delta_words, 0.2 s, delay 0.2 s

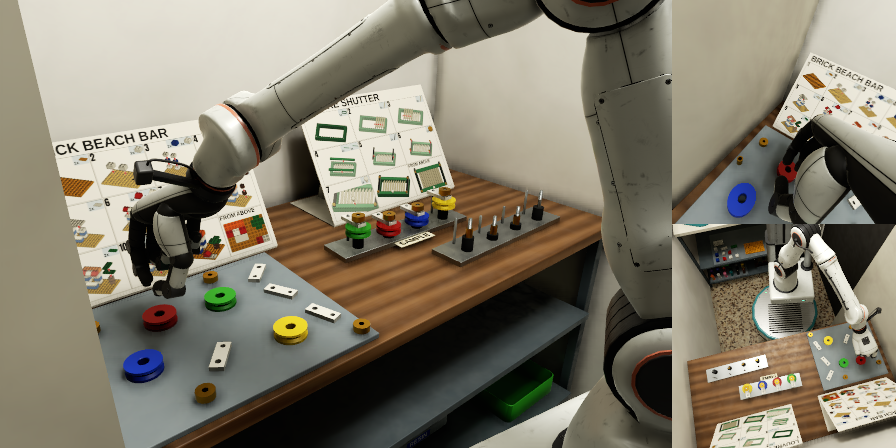R -273 404 662, -18 97 -19, -69 1 72, 10, tips 25 45 154, 25 89 157, 9 62 105, -14 57 94, -30 56 85. Base. Camera 1330, 0 41 91, 100 1 0

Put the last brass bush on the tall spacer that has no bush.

R left 74 down 42 near 44 tipnear 2 ccw 7 tipleft 2 open 1t500500500i500500499m500501501r500500500l500500500 B500500500
